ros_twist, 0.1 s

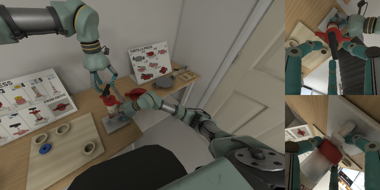R 502 -11 53, 32 72 -61, -92 8 -38, 61, tips 0 -33 146, 31 18 147, -37 28 148. L 503 5 289, 0 0 -100, -5 -100 0, 49, tips 0 33 146, 28 -16 146, -28 -16 147. Base. Camera 104 -30 574, 68 -25 -69, -35 -94 0

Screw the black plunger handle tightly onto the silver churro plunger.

right_twist: {linear: {x: 0.000, y: 0.000, z: 0.000}, angular: {x: 0.00, y: 0.00, z: 0.00}}
right_gripper: {position: 0.046}
right_thumb: {thumb_x: 0.000, thumb_y: 0.000, thumb_z: 0.000}
right_index: {index_x: 0.000, index_y: 0.000, index_z: 0.000}
right_middle: {middle_x: 0.000, middle_y: 0.000, middle_z: 0.000}
left_twist: {linear: {x: 0.000, y: 0.000, z: 0.000}, angular: {x: 0.00, y: 0.00, z: 2.03}}
left_gripper: {position: 0.049}
left_thumb: {thumb_x: 0.000, thumb_y: 0.000, thumb_z: 0.000}
left_index: {index_x: 0.000, index_y: 0.000, index_z: 0.000}
left_middle: {middle_x: 0.000, middle_y: 0.000, middle_z: 0.000}
cmd_vel: {linear: {x: 0.000, y: 0.000}, angular: {z: 0.00}}
